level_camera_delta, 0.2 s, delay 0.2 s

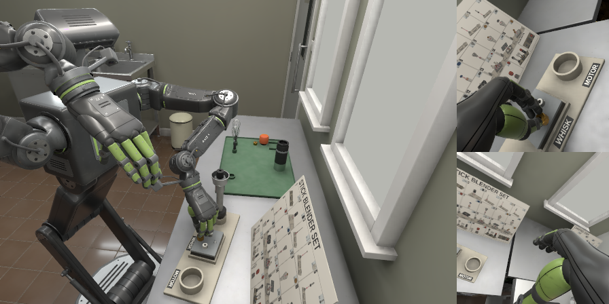R -172 278 407, 0 100 0, 92 0 -39, 96, tips 15 -12 123, 21 106 124, 4 106 125, -13 107 122, -28 104 102. L -66 643 596, 0 100 -1, -68 0 74, 3, tips 15 -38 125, 24 -56 125, 7 -56 125, -10 -40 66, -21 -39 59. Base. Camera 721, 2 51 86, 100 -3 0

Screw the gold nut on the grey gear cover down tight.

R500501499 L499501499501417500499t500500500i500500499m500500500r500500500l500500500 B500500500
